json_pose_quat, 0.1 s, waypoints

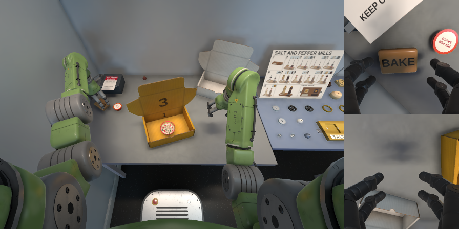R 496 -226 140, 21 0 -98, -2 100 0, 59, tips 19 -38 147, 18 37 147, -18 38 147, -18 -38 146. L 630 422 58, -1 1 -100, -63 -78 0, 95, tips 18 55 146, 18 -55 147, -18 -55 146, -18 55 146. Base. Head 0 57. Camera 104 1 720, 54 0 -84, 0 -100 0
{"right": {"position": [0.496, -0.226, 0.140], "rotation": [0.105, -0.011, 0.994, 0.001], "gripper": 0.059, "thumb": [0.019, -0.038, 0.147], "index": [0.018, 0.037, 0.147], "middle": [-0.018, 0.038, 0.147], "ring": [-0.018, -0.038, 0.146]}, "left": {"position": [0.630, 0.422, 0.058], "rotation": [0.000, -0.943, 0.331, 0.008], "gripper": 0.095, "thumb": [0.018, 0.055, 0.146], "index": [0.018, -0.055, 0.147], "middle": [-0.018, -0.055, 0.146], "ring": [-0.018, 0.055, 0.146]}, "base": [0.000, 0.000, 0.000], "head": [-0.002, 0.994]}

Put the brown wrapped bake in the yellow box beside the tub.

{"right": {"position": [0.497, -0.226, 0.140], "rotation": [0.110, -0.012, 0.994, 0.003], "gripper": 0.060, "index": [0.018, 0.037, 0.146], "middle": [-0.018, 0.038, 0.146]}, "left": {"position": [0.638, 0.426, 0.058], "rotation": [-0.002, -0.956, 0.294, -0.001], "gripper": 0.094, "middle": [-0.018, -0.054, 0.146]}, "head": [0.008, 0.995]}
